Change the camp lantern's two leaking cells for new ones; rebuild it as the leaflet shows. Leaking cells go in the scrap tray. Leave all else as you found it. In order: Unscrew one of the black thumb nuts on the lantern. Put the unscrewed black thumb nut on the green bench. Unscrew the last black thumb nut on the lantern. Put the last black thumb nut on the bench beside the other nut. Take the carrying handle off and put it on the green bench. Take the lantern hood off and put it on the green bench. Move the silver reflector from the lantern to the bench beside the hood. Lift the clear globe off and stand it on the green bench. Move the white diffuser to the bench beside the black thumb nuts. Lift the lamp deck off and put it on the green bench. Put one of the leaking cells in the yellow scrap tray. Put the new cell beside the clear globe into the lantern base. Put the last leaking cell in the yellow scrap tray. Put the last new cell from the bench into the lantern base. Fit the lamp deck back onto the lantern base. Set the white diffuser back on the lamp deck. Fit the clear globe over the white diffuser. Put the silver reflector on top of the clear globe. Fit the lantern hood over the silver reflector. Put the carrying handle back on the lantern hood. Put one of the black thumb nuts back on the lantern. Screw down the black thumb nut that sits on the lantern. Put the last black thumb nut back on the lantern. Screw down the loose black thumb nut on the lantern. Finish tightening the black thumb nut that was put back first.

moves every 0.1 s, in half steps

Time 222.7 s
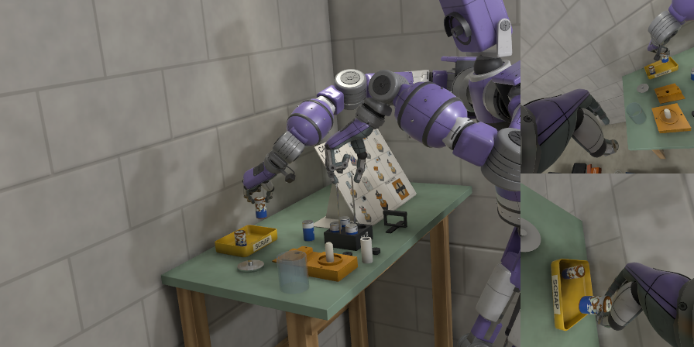C513 R487623689502582557400500504016t516525624i515567625m507545563r490543555e564549704 L543584582499600501598501480020t515477624i515428626m506457574r490459566e617570532

R472554545
R487542522
R497524505
R500508502t500518495
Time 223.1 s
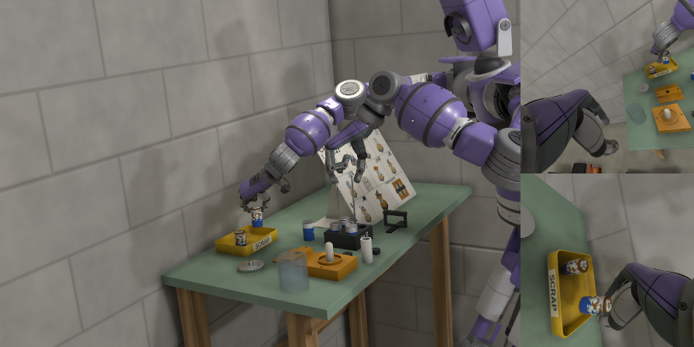C513 R485630694502582557400500503016t516525624i515567625m507545563r490543555e564557705 L543584582499600501598501480020t515477624i515428626m506457574r490459566e617570532

hold
hold
hold
R500518498502500498500
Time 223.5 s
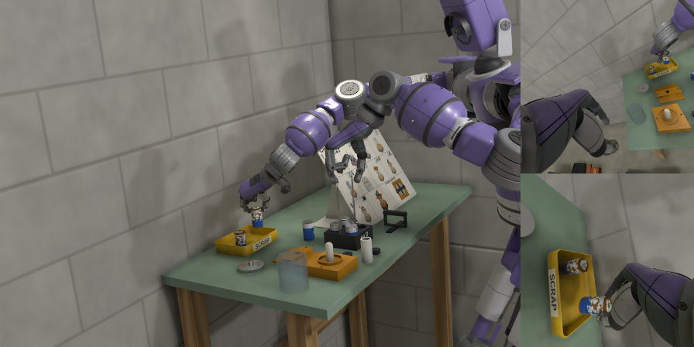C513 R485631694502582557400500503016t515525624i515567625m507545563r490543555e564557705 L543584582499600501598501480020t515477624i515428626m506457574r490459566e617570532

R501538496504500499500
R501548496504500499500
R498548498
R500536500
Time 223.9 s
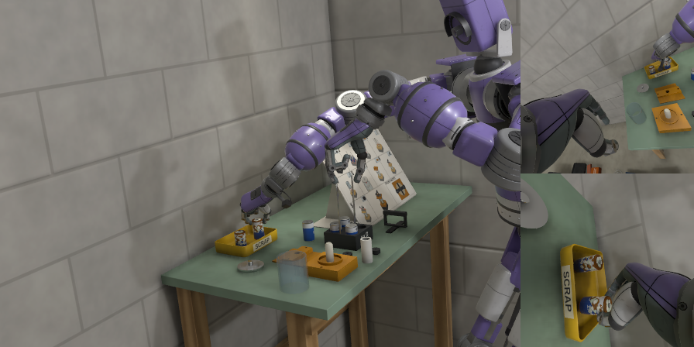C513 R485641694503580559400501503016t515525624i515567625m507545563r490543555e564564700 L543584582499600501598501480020t515477624i515428626m506457574r490459566e617570532

R500520500
R500508500
R500504500
hold
